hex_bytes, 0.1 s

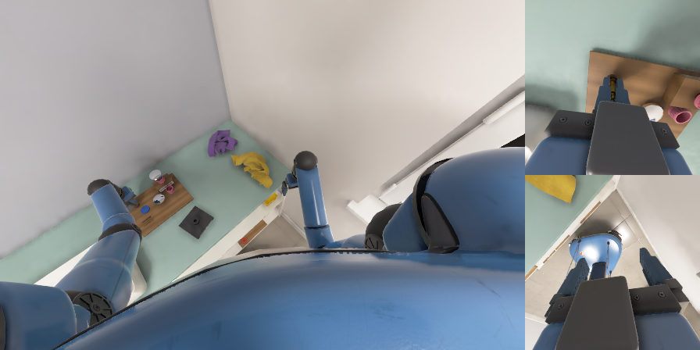R 147 732 343, 0 100 0, 97 0 24, 94. L -646 841 323, -12 98 12, 71 0 70, 11. Base. Camera 889, 0 87 50, 100 0 0

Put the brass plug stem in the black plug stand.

800800800800800800000800800800800800800EE5800800800
